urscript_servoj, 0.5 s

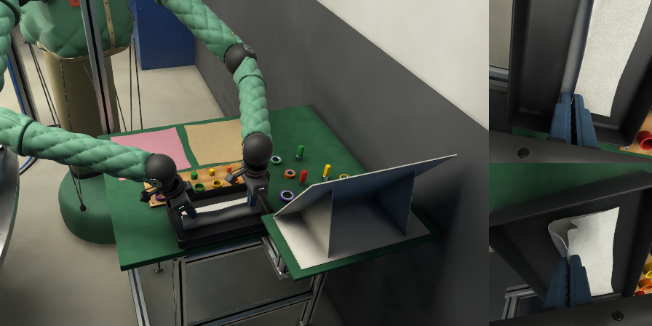R joints 71 30 -85 75 88 -60 -32, 938 -66 841, 11 41 -91, -96 29 1, 2. L joints 65 17 -64 58 60 -91 108, 993 111 838, 0 0 -100, -96 29 0, 3. Torso joints 726. Base. Camera 1679 -519 1771, -58 50 -64, 60 80 7
servoj([1.2405, 0.5190, -1.4759, 1.3146, 1.5336, -1.0465, -0.5550]) # right
rq_move(249) # right
servoj([1.1319, 0.3032, -1.1245, 1.0148, 1.0526, -1.5842, 1.8870]) # left
rq_move(249) # left
set_torso([0.726])
set_base([0.000, 0.000, 0.0000])

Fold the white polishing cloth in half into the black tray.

servoj([1.2219, 0.4927, -1.4689, 1.2431, 1.5417, -1.0364, -0.6081]) # right
rq_move(244) # right
servoj([1.1419, 0.2603, -1.1465, 0.9151, 1.0540, -1.5367, 1.8481]) # left
rq_move(242) # left
set_torso([0.727])
set_base([0.000, 0.000, -0.0002])
